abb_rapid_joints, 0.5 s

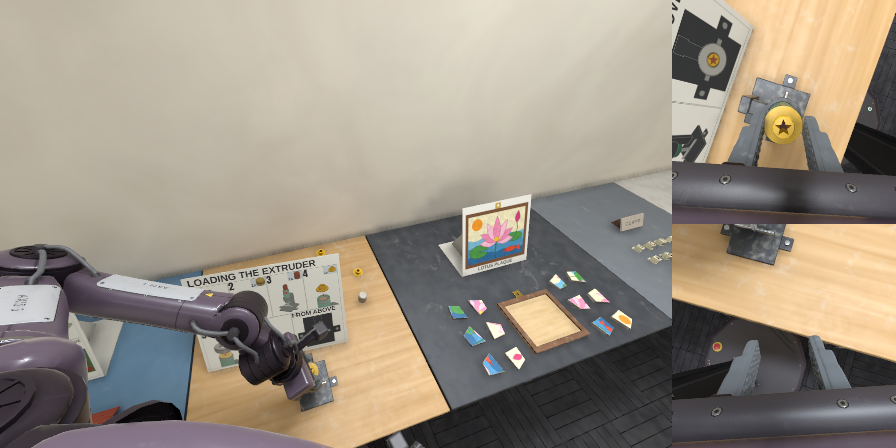R joints 11 60 -101 134 29 -50 -161, 173 -67 144, 31 36 -88, 77 -64 0, 46. L joints 58 60 -101 135 -48 -43 -83, 277 119 180, 21 -23 -95, -74 -67 0, 36. Torso joints 909. Base. Head 14 45. Camera 132 20 822, 68 17 -71, 24 -97 0
T_ROB_R: MoveAbsJ [11.1,60.1,-100.7,134.4,28.7,-49.6,-160.7], vmax, fine, tool0;
T_ROB_R: g_MoveTo 46.0;
T_ROB_L: MoveAbsJ [57.8,60.3,-101.4,135.0,-47.9,-43.4,-83.3], vmax, fine, tool0;
T_ROB_L: g_MoveTo 35.8;
Set_torso [908.6];
Set_base [0.0,0.0,0.0];
Set_head [14.0,45.0];

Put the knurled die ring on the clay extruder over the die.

T_ROB_R: MoveAbsJ [11.1,60.0,-100.7,134.3,28.8,-49.6,-160.8], vmax, fine, tool0;
T_ROB_L: MoveAbsJ [56.4,60.0,-99.7,137.8,-56.4,-46.7,-60.8], vmax, fine, tool0;
T_ROB_L: g_MoveTo 69.8;
Set_head [14.1,45.1];
